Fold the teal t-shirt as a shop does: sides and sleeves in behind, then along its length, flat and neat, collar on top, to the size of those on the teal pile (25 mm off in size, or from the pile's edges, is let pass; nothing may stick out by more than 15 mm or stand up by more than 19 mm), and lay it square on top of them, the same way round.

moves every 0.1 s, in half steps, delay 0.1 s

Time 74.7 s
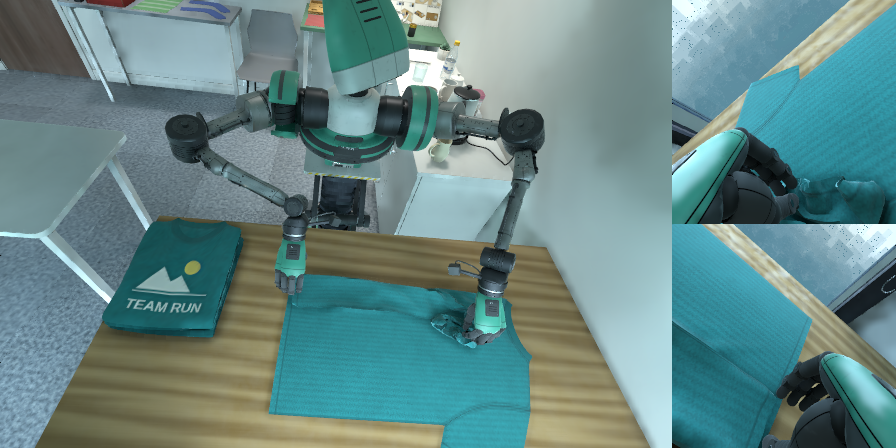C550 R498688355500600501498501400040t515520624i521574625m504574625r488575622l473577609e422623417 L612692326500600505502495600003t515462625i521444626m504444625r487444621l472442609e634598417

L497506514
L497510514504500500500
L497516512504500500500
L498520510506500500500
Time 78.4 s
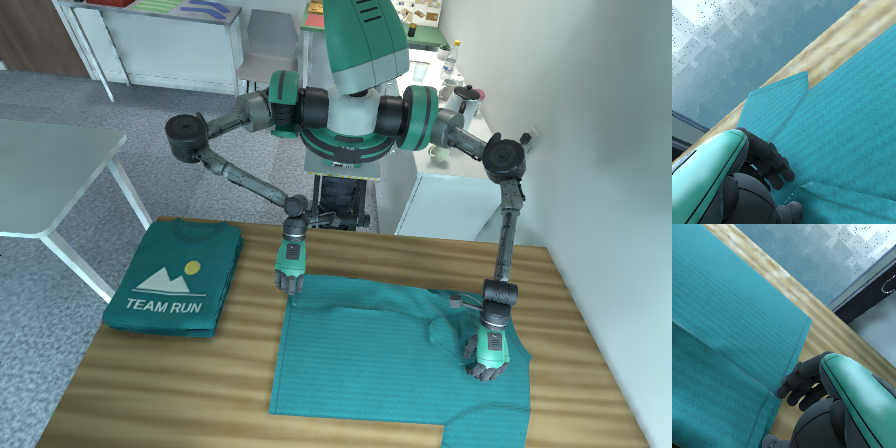C550 R498688355500600501498501400040t515520624i521574625m504574625r488575622l473577609e422623417 L612700306500600500502500600027t515474625i521432625m504432626r487431621l472429609e626613405

L498504499
L500502500t500498500i500503500m500503500r500503500l500503500
L501504503
Lr500502500
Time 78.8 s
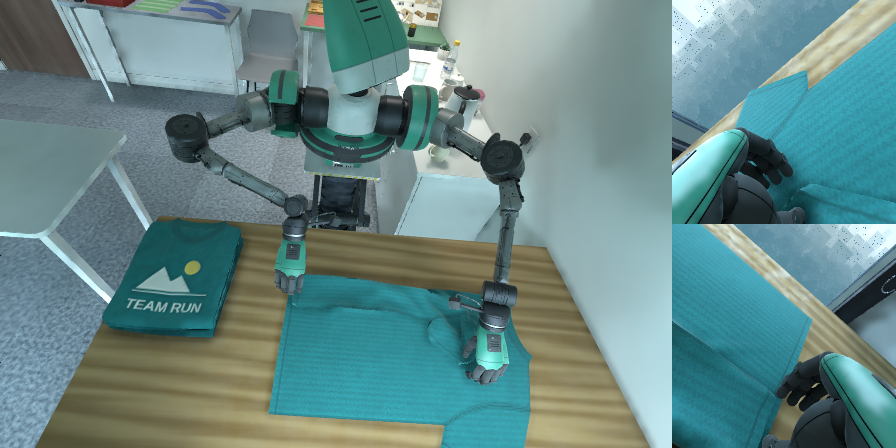C550 R498688355500600501498501400040t515520624i521574625m504574625r488575622l473577609e422623417 L612701306500600500502500600031t515476625i521431626m504430626r487430621l472428609e625613404

hold
L499498502
Lt500496499i500502499m500501499r500505500l500505500
Lt500487497i499506499m500504499r500507500l500507500
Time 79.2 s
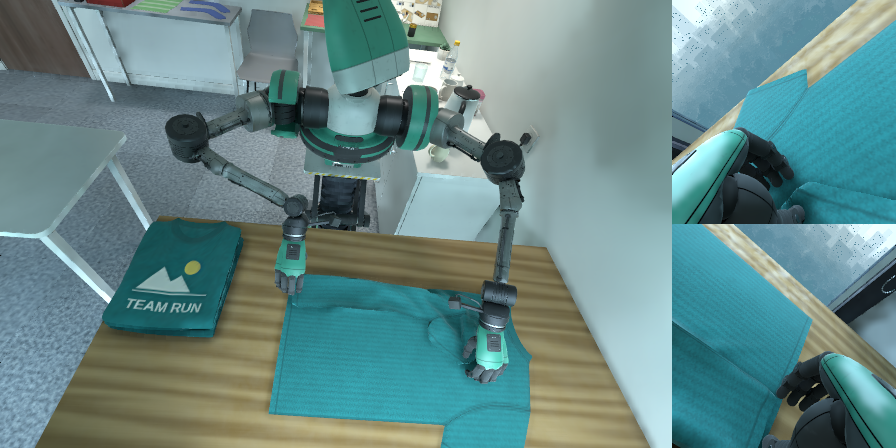C550 R498688355500600501498501400040t515520624i521574625m504574625r488575622l473577609e422623417 L612701306500600500502500600027t515474625i521433625m504432626r487432621l472431609e625613404

L501500503t500495499i500502500m500502500r500504500l500504500
Lt501487497i500506499m500504499r500503500l501503500
Lt500505501i500499500m500500501r500497500l501497500
hold
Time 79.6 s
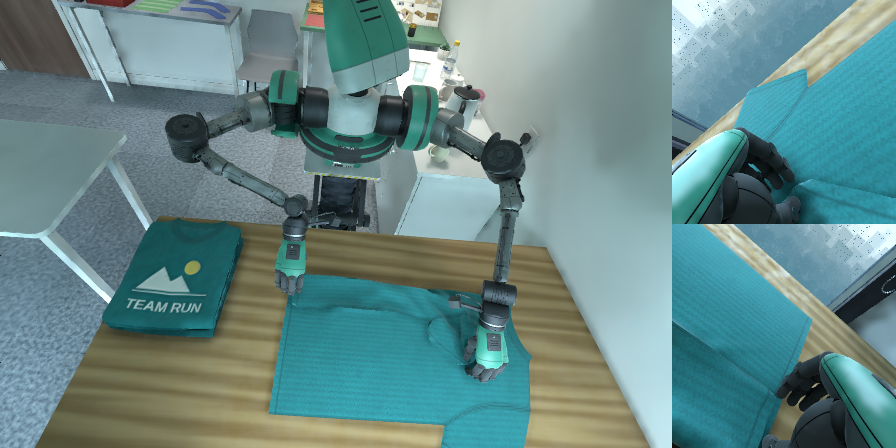C550 R498688355500600501498501400040t515520624i521574625m504574625r488575622l473577609e422623417 L612701307500600500502500600012t516464623i521438624m504436625r487437621l473435609e625613404

Lt499506502m500499501r500502500l500502500
L499498502t500495499i500503500m500502499r500505500l500505500
Lt500499501i500500501m500503500r500502500l500502500
Lt500496499i500501500m500503499r500503500l500502500
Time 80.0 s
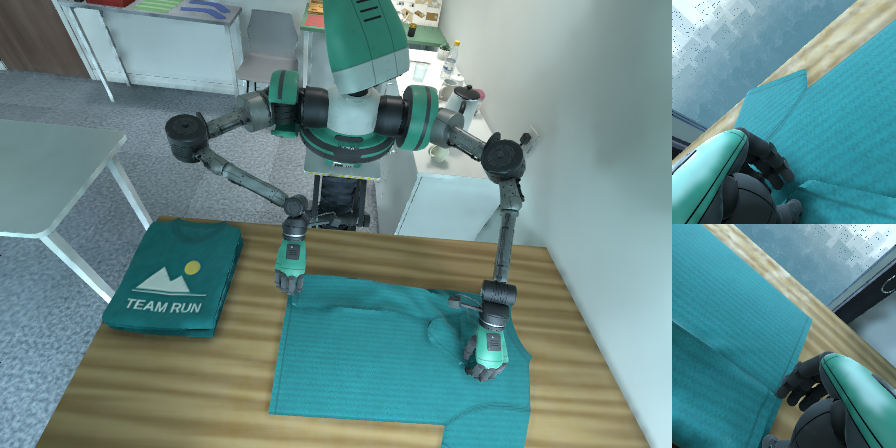C550 R498688355500600501498501400040t515520624i521574625m504574625r488575622l473577609e422623417 L612701307500600500502500600014t515466624i521438625m504437625r487439621l473437609e625612404

Lt501487496i500505498m500505498r500502500l500502500
Lt500501500i500501500m500501500r500499500l500499500
Li500501501r500501500l500501500
L499500502t500502501i500500501m500500501r500502500l500502500
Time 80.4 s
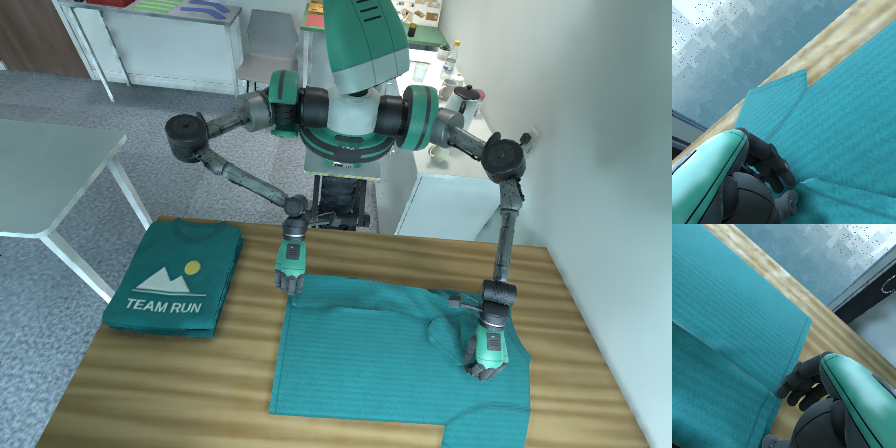C550 R498688355500600501498501400040t515520624i521574625m504574625r488575622l473577609e422623417 L612701307500600500502500600011t515464623i521439625m504439625r487439621l473437609e625612404

Lt500502501i500501500r500502500
L500500504t500497501i500504500m500504500r500502500
Lt500495499i500504499m500502500r500503500l500503500
Lt499500500i500501500r500501500l500501500
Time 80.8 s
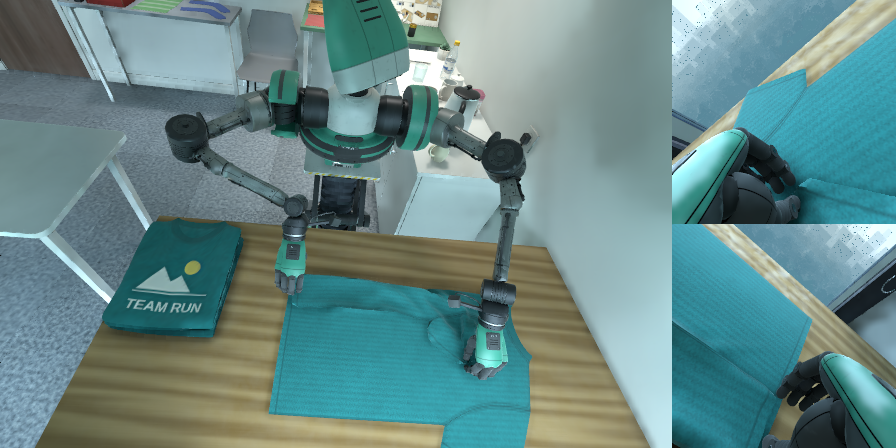C550 R498688355500600501498501400040t515520624i521574625m504574625r488575622l473577609e422623417 L612701307500600500502500600007t516464624i521442625m504442625r487442622l472441609e625612405

Lt500496499i500502500m500501500r500503500l500503500
Lt501489497i500506499m500503499r500504500l500503500
Lt502479492i499511496m501506498
Lt502479491i499512495m501507497l500503500
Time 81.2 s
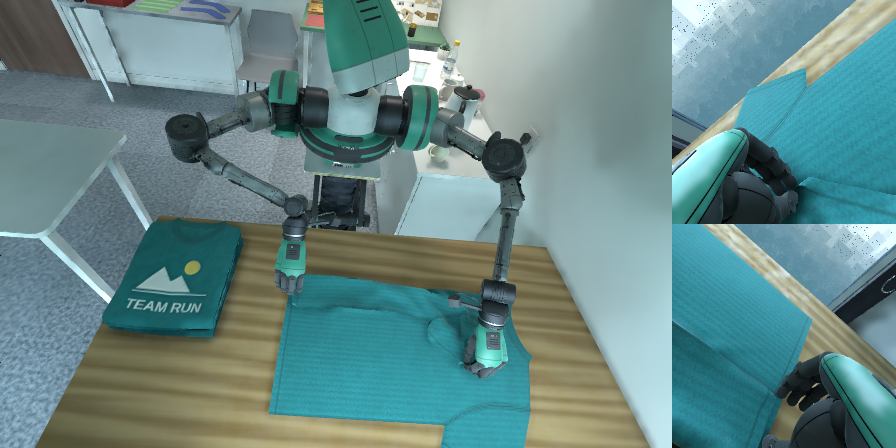C550 R498688355500600501498501400040t515520624i521574625m504574625r488575622l473577609e422623417 L612701307500600500502500600000t516455622i521446625m504444624r487446622l472444610e625612405

Lt502481491i499511495m500506498r500502500
Li500512495
L499498502i500513495l500501500
Lt504483492m501504498r500501500l500501500
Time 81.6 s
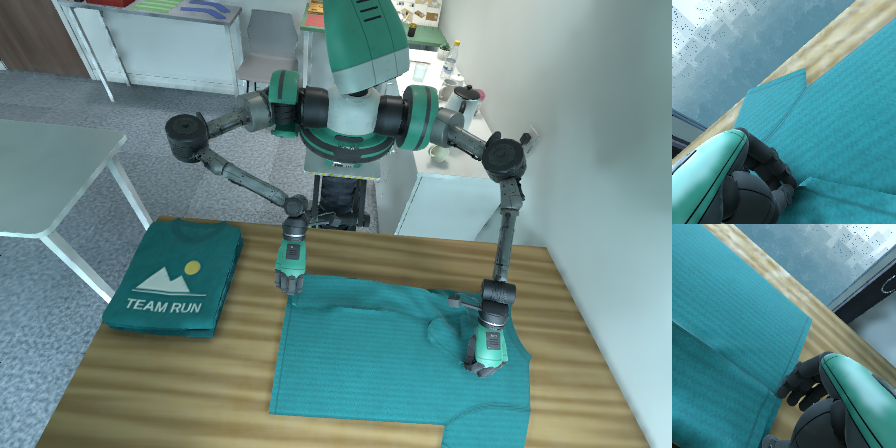C550 R498688355500600501498501400040t515520624i521574625m504574625r488575622l473577609e422623417 L612701308500600500502500600000t515451621i522445625m504447624r487448622l472446610e625612405

Lr500501500l500502500
Li498514495m501505498r500502500
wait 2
Lt503483491i498515494m500505498
Lr500501500l500501500
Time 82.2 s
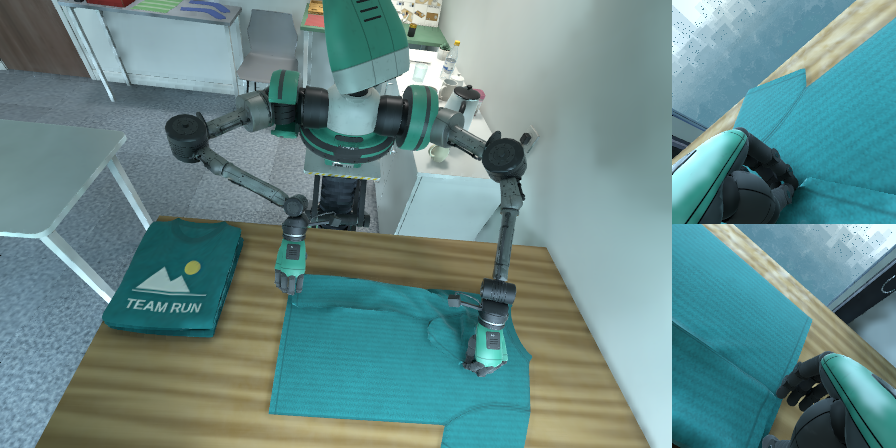C550 R498688355500600501498501400040t515520624i521574625m504574625r488575622l473577609e422623417 L612701308500600500502500600000t515451621i523447625m504448624r487451622l472449610e625612405

hold
Lm500505498
hold
L500498500
L501492503
L500484504
L500476506t503483491
L499472508
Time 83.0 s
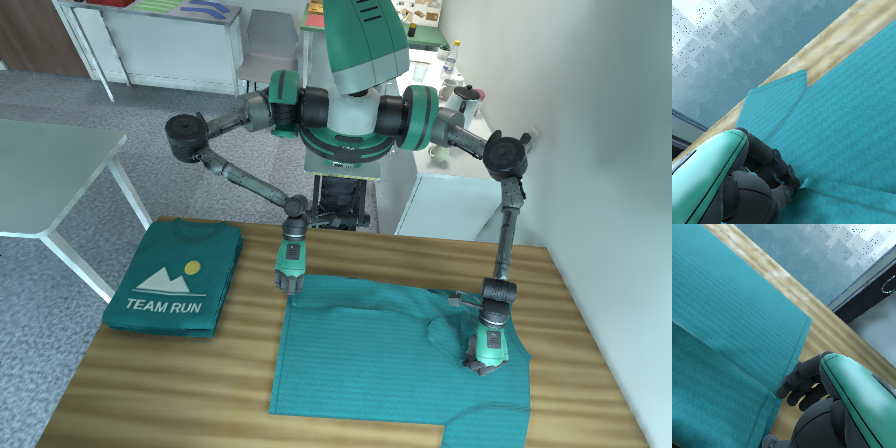C550 R498688355500600501498501400040t515520624i521574625m504574625r488575622l473577609e422623417 L612699308500600500502500600000t515450621i524447625m504449624r487451622l472449610e626610406

L500470511
L500472511
L501482507
Lr500498500l501498500
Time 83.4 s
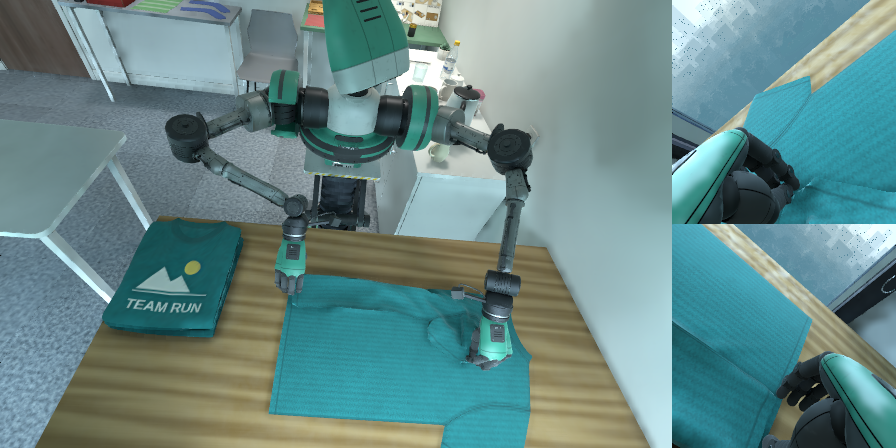C550 R498688355500600501498501400040t515520624i521574625m504574625r488575622l473577609e422623417 L612694310500600500502500600000t515450621i524447625m504448624r487451622l472449610e628606408

hold
Lt503485493i496512495
L500500500500498500500t502488494i497510495m501503498r500499500l500499500
L499498502498494499500t501498498i499505497m500500499r500497500l499497500
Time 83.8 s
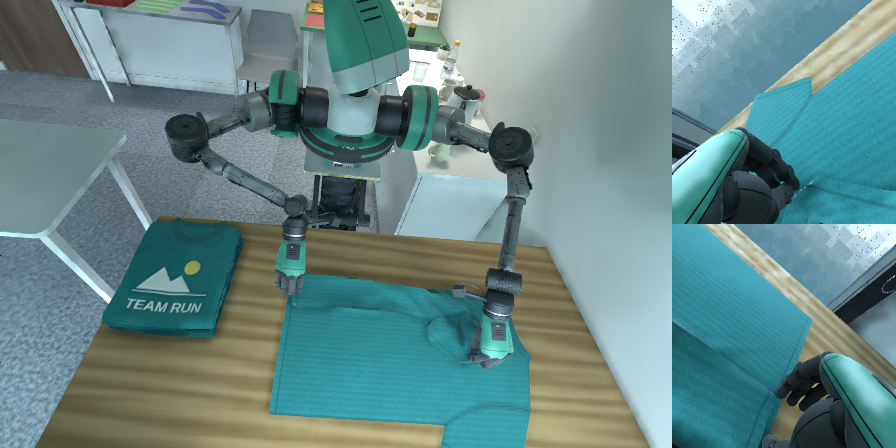C550 R498688355500600501498501400040t515520624i521574625m504574625r488575622l473577609e422623417 L612693310500600500502500600000t514450621i522446625m504448624r487449622l473447610e628606408

L500498504498490499500t500511502i500497500m500494501r500493500l500495500
L500500504497488501500t500519503i501491501m499490501r500491500l500490500
L500502504497486501500t500515503i501493502m500493502l500494500e493490497
L498504504497484501500t500515502i500490501m500491501r500491500l500491500
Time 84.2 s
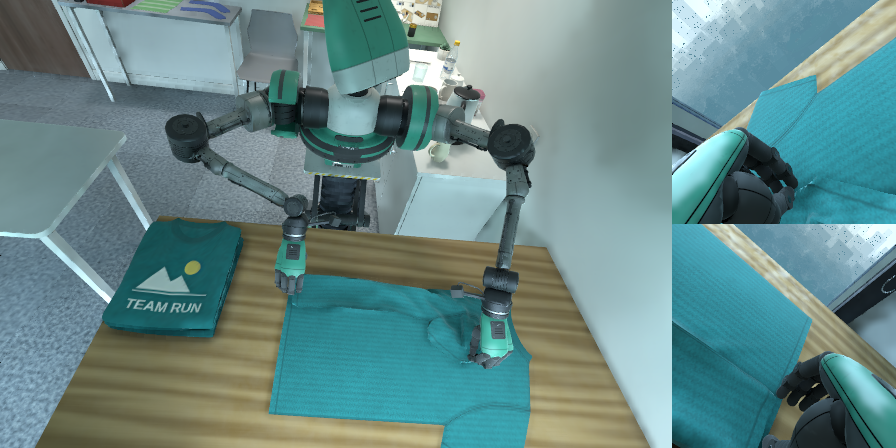C550 R498688355500600501498501400040t515520624i521574625m504574625r488575622l473577609e422623417 L612694311500600499495501600006t514462623i522441626m504441625r487442622l473440609e626603407

L500504504498482499500t500506501i499496500m500496501r500495500l500495500e489490495
L500504504498482499500t500509500i498492499m500492499r500491500l500491500
L500506504498482499500t500502500i499498499m500497499r500497500l500497500e493496497
L498506504497484501500t500507500i500494500m500493500r500493500l500493500
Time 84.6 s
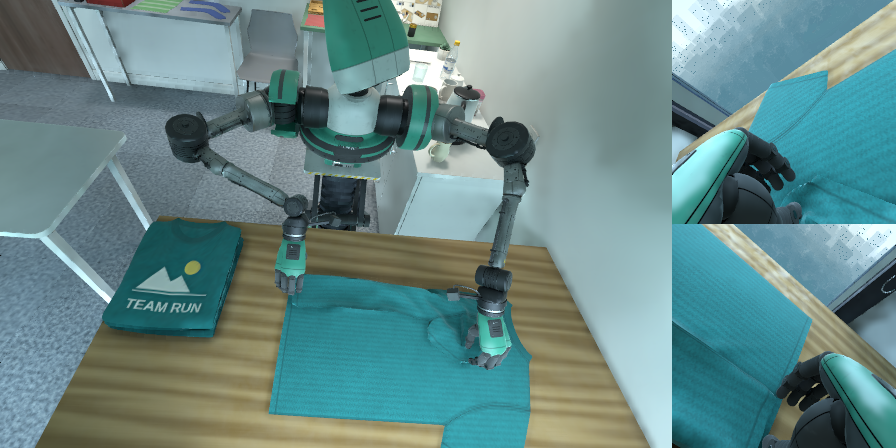C550 R498688355500600501498501400040t515520624i521574625m504574625r488575622l473577609e422623417 L613695311500600497483503598025t514473624i522433626m504434625r487433622l472432610e624601406

L500510504498484499500t501502501i500498500m500497501r500497500l500497500e503508499
L501508503496486498500t501507501i500493500m500493501r500493500l500492500e503508499
L501512503498486499500t501503501i499497500m500497500r500497500l500496500e502512496
L499514502498490499500t500504500i500495500m500495500r500495500l500495500e502512496
